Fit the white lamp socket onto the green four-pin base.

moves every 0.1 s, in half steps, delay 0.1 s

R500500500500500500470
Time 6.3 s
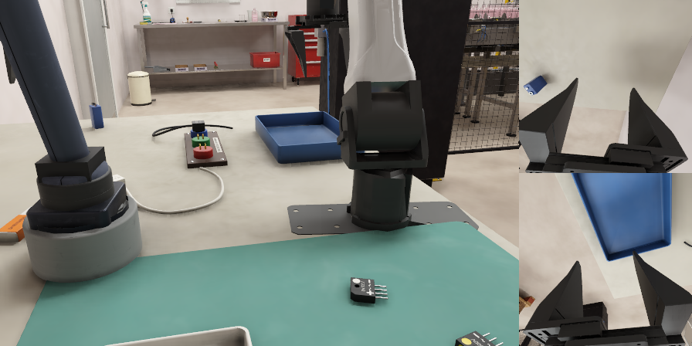C521 R530530437500600498400500497075 L381531433501600499400501497075

R487502489500496500500
R464506475500490500500
R435508452498480501500
R404508431498472499500
R384508418498468499500
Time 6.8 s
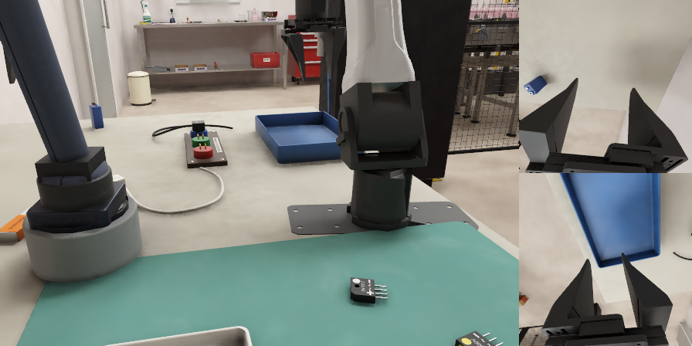C521 R522531432500600496401499490045 L381531433501600499400501497075

R376508410498466499500
R379510407498466499500
R383512406498466499500
R385512407498466499500
R384512410498464499500
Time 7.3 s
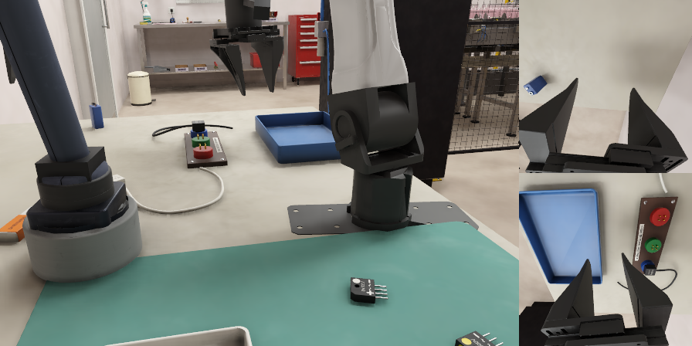C521 R496533413501600495406499465045 L381531433501600499400501497075

R384516410498464499500
R383524408497464497500
R383530408497466497500
R381530408497466497500
R383530408498468499500
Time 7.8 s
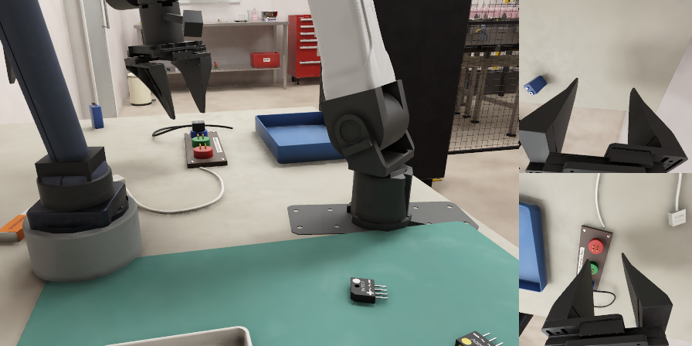C521 R471538395504600494419500442045 L381531433501600499400501497075

R389532412499470498500
R406534424499478498500
R430532441
R456524460
R478514479
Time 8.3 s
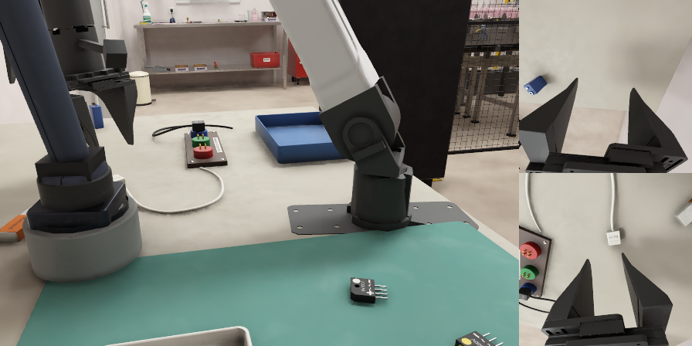C521 R451544379506600494429500429045 L381531433501600499400501497075

hold
hold
R496504499498502501500
R500514494494504500500
R506526486491504498500
R512540484487506497500
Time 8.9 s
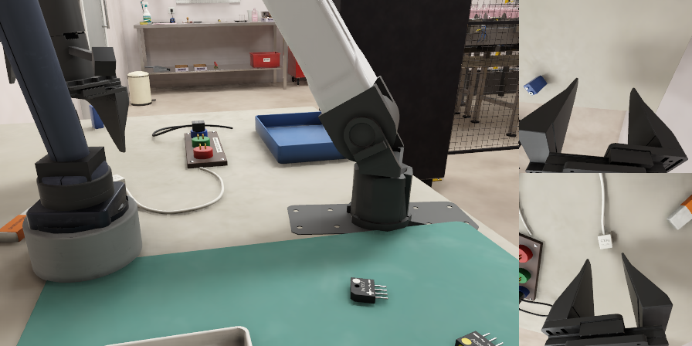C521 R450546377506600493429500430045 L381531433501600499400501497075

R517548485486508495492
R511546489489506497500
R508536492
R503524495
hold
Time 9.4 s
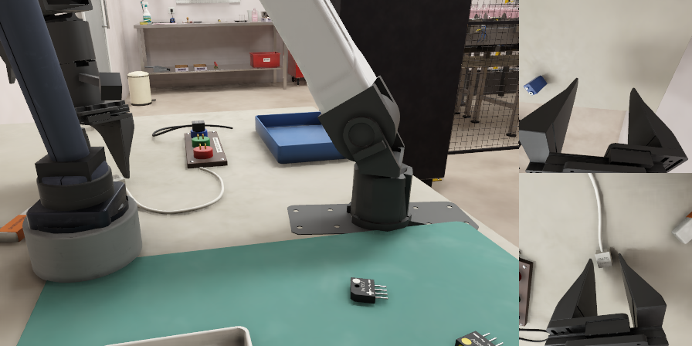C521 R452554374507599485427495432037 L381531433501600499400501497075

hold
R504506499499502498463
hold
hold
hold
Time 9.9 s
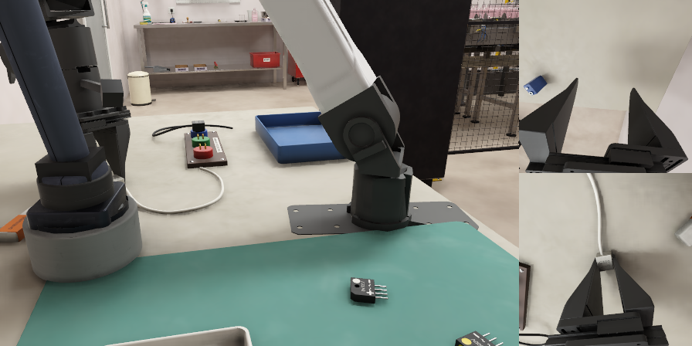C521 R452555374507599486427496432019 L381531433501600499400501497075

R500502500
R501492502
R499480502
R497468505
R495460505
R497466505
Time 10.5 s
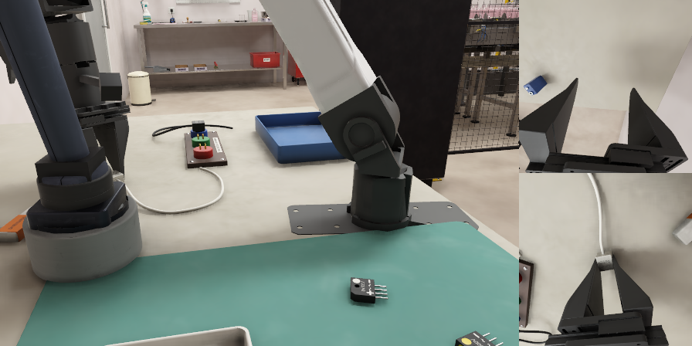C521 R452552374508599485426496432019 L381531433501600499400501497075

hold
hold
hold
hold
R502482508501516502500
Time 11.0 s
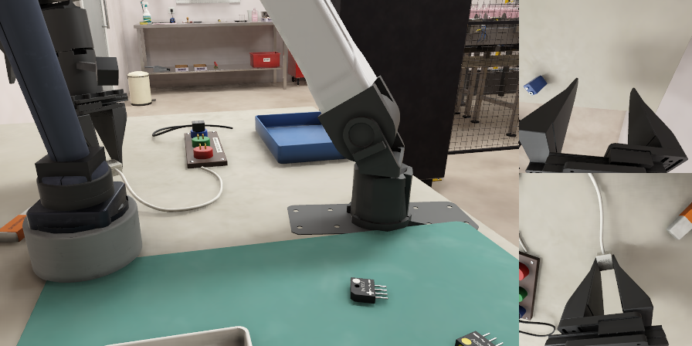C521 R452549374509598485426496433019 L381531433501600499400501497075

R506472515500534500500
R514466527498556501500
R525468537498572499500
R533472543498582499500
R536476546498586499500
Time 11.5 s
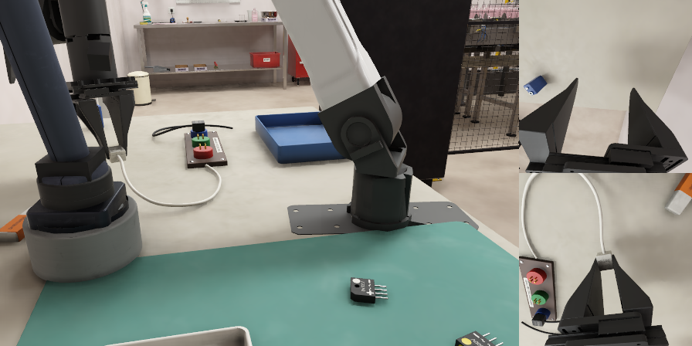C521 R454545379504598483411496455019 L381531433501600499400501497075

R536480546496586499500
R536484548496588501500
R537488550496588501500
R535490551496588501500
R535492551496586501500
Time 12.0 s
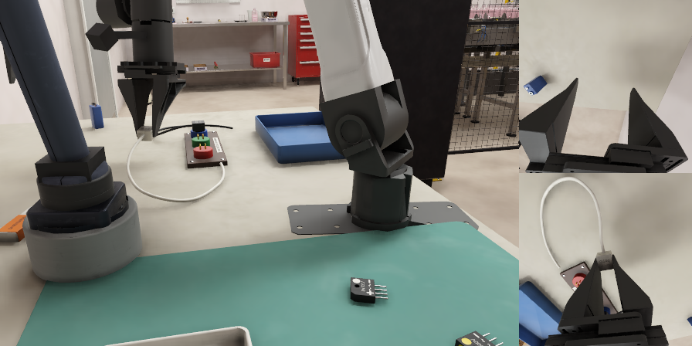C521 R461541389493598482402496518019 L381531433501600499400501497075

R535494551496586501500
R537496550499586502500
R537498550499586502500
R537500550499586502500
R535502551497584503500
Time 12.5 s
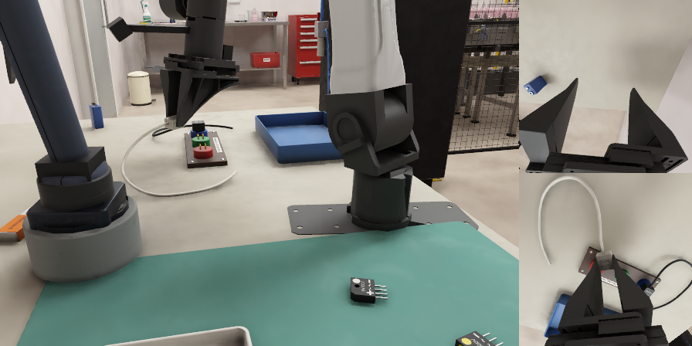C521 R469540400482598488432497573019 L381531433501600499400501497075

R534504547497578503500
R530504540499566502500
R521502532501546502500
R515502523501528502500
hold
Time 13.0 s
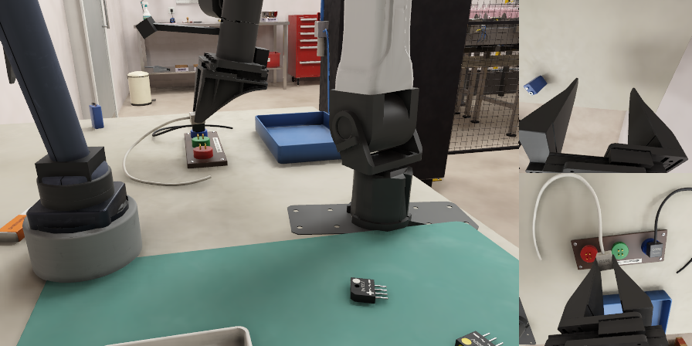C521 R476541409477597497478498598019 L381531433501600499400501497075

R506500507
hold
hold
R498506507499502502500
R493514512494502502500
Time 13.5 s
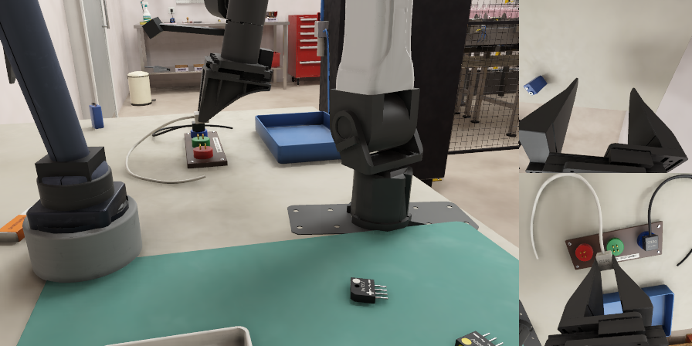C521 R477542411477597498483498599019 L381531433501600499400501497075

R490522515490502503500
R488524518490502503500
R490518515492500502500
R494512514
R495510512499500502500
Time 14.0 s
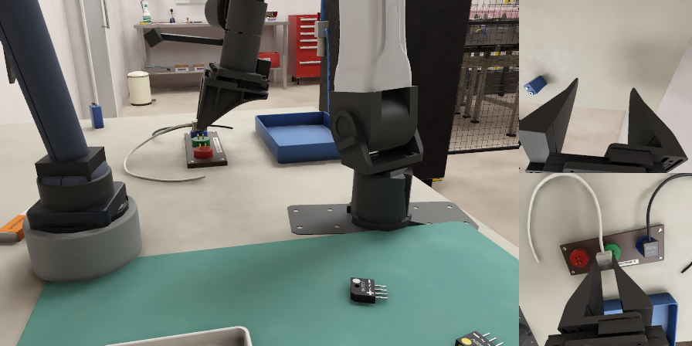C521 R475546413476597493485503599019 L381531433501600499400501497075

R496510507
R497508505
hold
R500504500498500501500
hold
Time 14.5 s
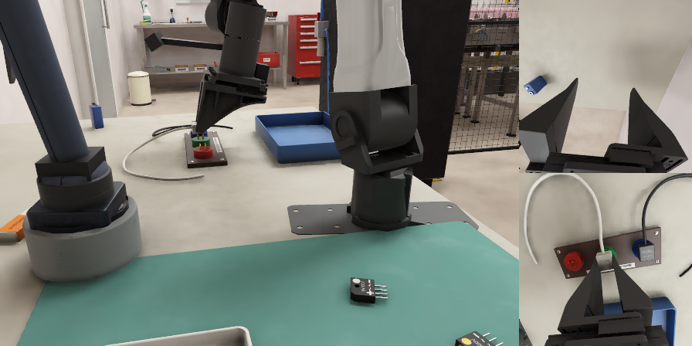C521 R475547415475597493485503599019 L381531433501600499400501497075

hold
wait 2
R501502502
R501504502
R501504502501502502500
R501506502
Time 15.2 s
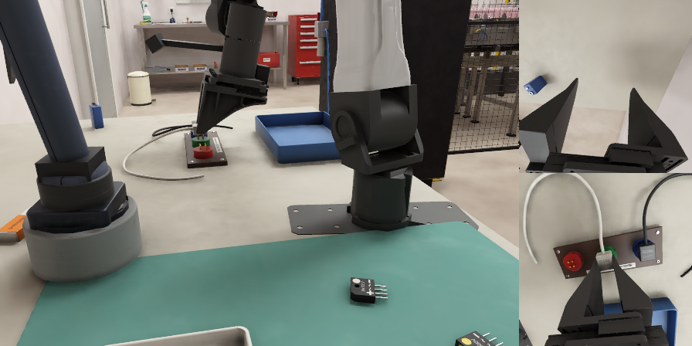C521 R475548415476597492485504599019 L381531433501600499400501497075

R500510500
R499512498
R499516498
hold
hold
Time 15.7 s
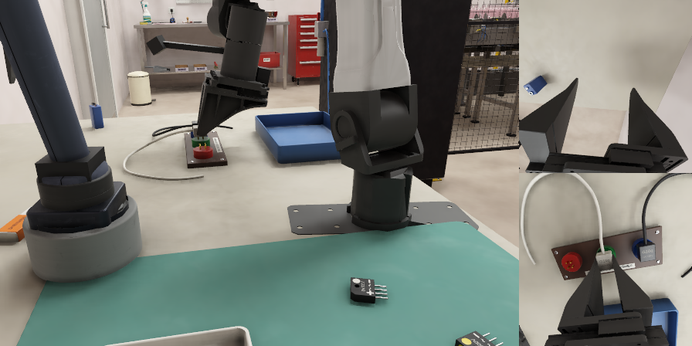C521 R475548415475597493485503599019 L381531433501600499400501497075

R509526493496500493500
R519538485494500487500
R530554475490500478500
R546570464485498469500
R561584452481498460500
R577596441475498453500
R589606432471498448500
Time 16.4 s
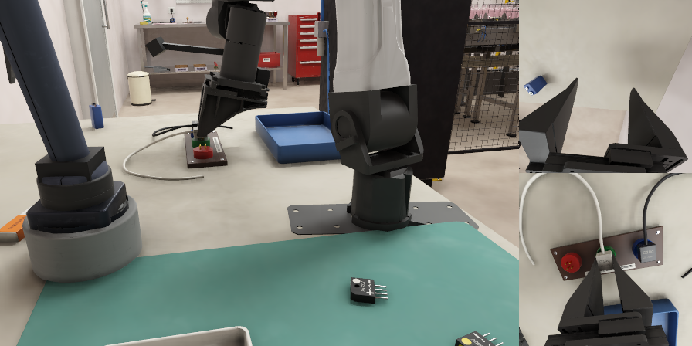C521 R475550415477597493485503599019 L381531433501600499400501497075

R598610425470496444500
R600606425470496444500
R593598431473496447500
R567576448479498460500
R539550468487500477500
R516528481493500489500
R496504493499500502500
R485490500502500508500
R481482507505500511500
R481482507505500511500
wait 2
R488492503502500506500
R496498499501500502518
R497500497500500500500
hold
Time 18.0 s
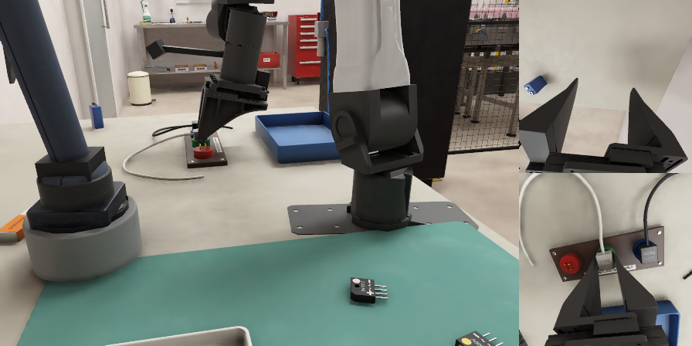C521 R475550415476597493485503599036 L381531433501600499400501497075

hold
hold
R500490500
R504476501
R509452502
R512430507
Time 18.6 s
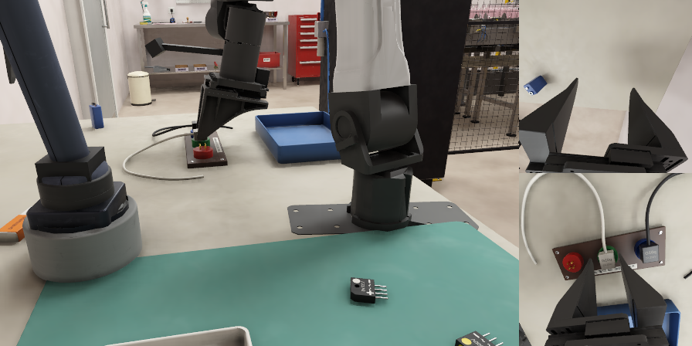C521 R475548415476597492485504599037 L381531433501600499400501497075

R517414510
R521414507
R519426503
R515444502
R509466502
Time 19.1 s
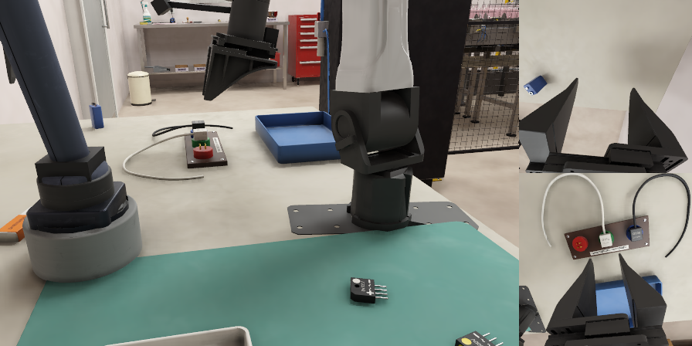C521 R479532416476597493485504599037 L381531433501600499400501497075

hold
hold
hold
hold
hold
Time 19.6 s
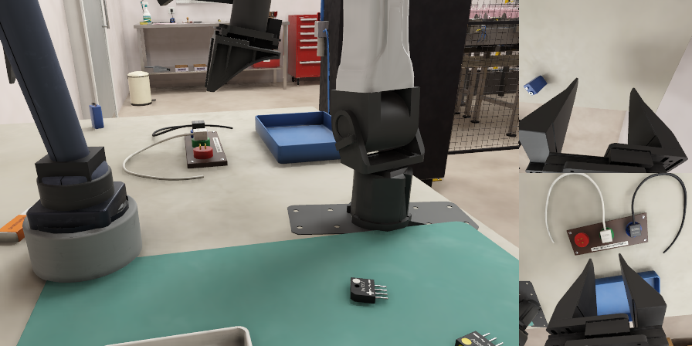C521 R480530416477597492485504599037 L381531433501600499400501497075

hold
hold
hold
hold
hold
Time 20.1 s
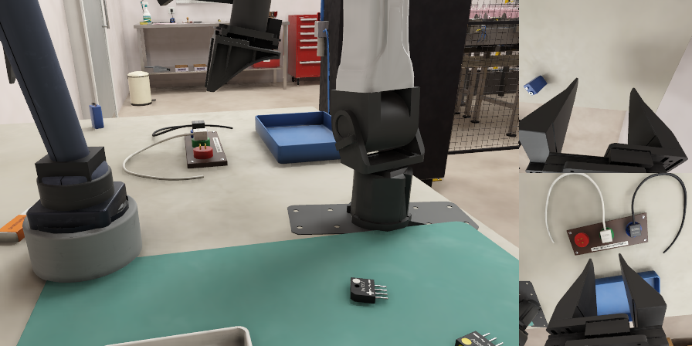C521 R480530416477597492485504599037 L381531433501600499400501497075

done
